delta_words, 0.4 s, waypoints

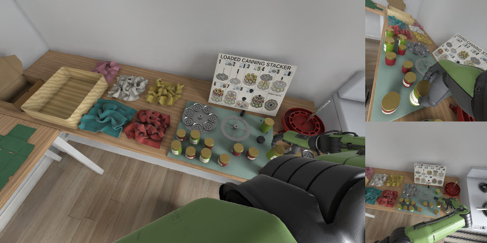R 440 705 306, -12 99 -6, -56 -2 83, 43, tips 15 17 124, 24 75 125, 6 75 125, -10 43 56. Base. Head -25 57. Camera 853, 0 84 54, 100 0 0

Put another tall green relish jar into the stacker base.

R right 69 up 55 near 44 ccw 13 tipleft 4 close 14t502516497i499492498m500492497r500500500 B500500500
